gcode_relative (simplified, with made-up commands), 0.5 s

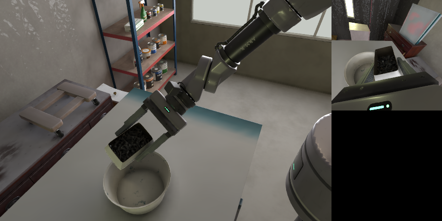R 556 379 1435, 42 75 -50, 86 -17 47, 71. Camera 260 621 1874, 44 -60 -67, -83 -55 -5

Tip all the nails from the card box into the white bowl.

G91 G1 X10.3 Y1.0 Z6.4 A-11.3 B-17.3 C13.3 S65.6
